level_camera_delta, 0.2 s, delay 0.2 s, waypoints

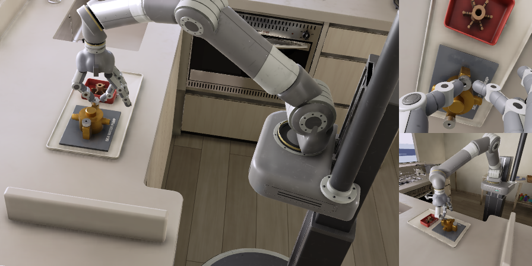R -206 1056 1336, -1 100 0, 99 1 17, 15, tips 0 -16 171, 30 95 176, 0 22 177, -30 98 176. Camera 1150, 7 66 75, 99 -11 0

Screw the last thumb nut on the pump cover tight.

R498506498500499499519t500482505i500501499m500502500r500499500
